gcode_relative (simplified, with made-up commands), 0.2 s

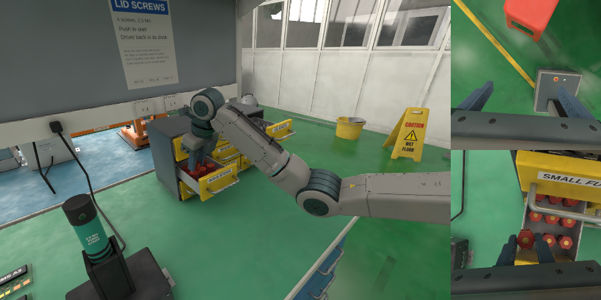R 748 -538 200, 26 -15 -95, -51 -86 0, 30. L 450 378 235, 0 0 -100, 0 -100 0, 110. Camera 601 12 531, 9 -89 -45, -100 -9 -2

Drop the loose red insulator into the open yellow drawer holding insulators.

T1 G91 G1 X-6.6 Y-3.5 Z-18.0 A0.1 B0.8 C-0.6 S0.2
